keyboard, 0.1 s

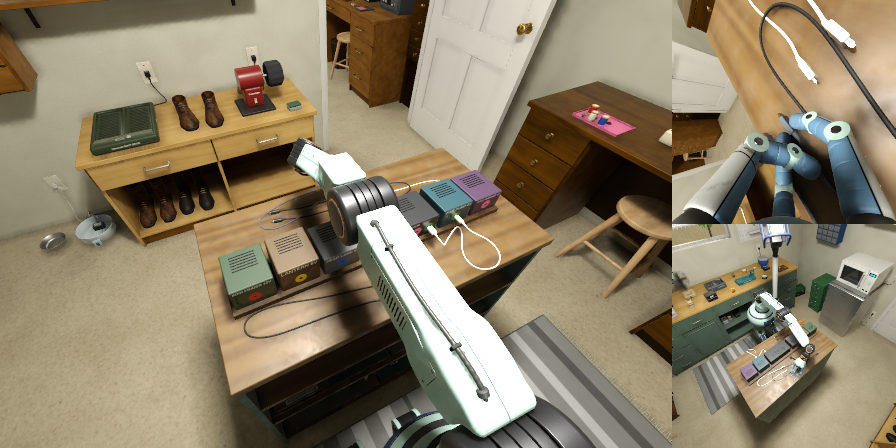R 72 649 762, 61 69 38, -58 72 -38, 24, tips 0 28 103, 14 8 147, -14 8 146. Base. Camera 1527, 0 75 67, 100 0 0

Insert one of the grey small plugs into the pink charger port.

> x24
